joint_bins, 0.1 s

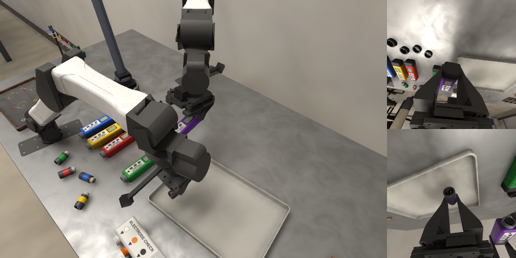R joints 24 49 50 74 68 -71, 497 -81 55, -4 39 -92, -99 -11 -1, 21. L joints 37 26 70 78 82 -42, 364 77 130, 0 -18 -98, 98 18 -4, 34. Camera 790 -237 620, -57 40 -72, 58 82 0

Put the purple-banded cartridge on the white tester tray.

128 130 130 124 127 128 37 128 128 128 128 128 128 82
